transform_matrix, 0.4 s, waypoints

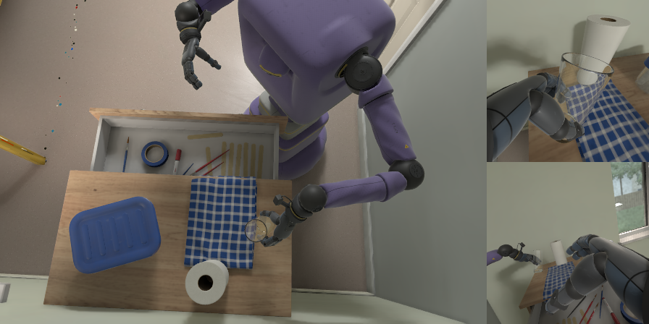R 425 -30 260, -14 88 -46, 91 30 28, 83, tips 17 -11 104, 26 92 107, 7 92 107. L 548 426 136, 36 -54 -76, -59 -76 26, 54, tips 17 -7 106, 26 -76 107, 7 -76 107. Camera 653 462 1143, -17 -22 -96, -81 59 0
right matrix: -0.384 0.913 -0.141 0.425 0.381 0.295 0.876 -0.030 0.841 0.282 -0.461 0.260; gripper: 0.083; thumb: 0.017 -0.011 0.104; index: 0.026 0.092 0.107; middle: 0.007 0.092 0.107
left matrix: 0.719 -0.594 0.360 0.548 -0.361 -0.762 -0.537 0.426 0.594 0.256 -0.763 0.136; gripper: 0.054; thumb: 0.017 -0.007 0.106; index: 0.026 -0.076 0.107; middle: 0.007 -0.076 0.107

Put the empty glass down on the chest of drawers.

right matrix: -0.384 0.912 -0.140 0.425 0.380 0.295 0.876 -0.030 0.841 0.284 -0.461 0.260
left matrix: 0.534 -0.464 0.707 0.621 -0.277 -0.886 -0.372 0.533 0.799 0.003 -0.602 0.103; gripper: 0.039; thumb: 0.018 -0.034 0.101; index: 0.026 -0.055 0.103; middle: 0.007 -0.064 0.106
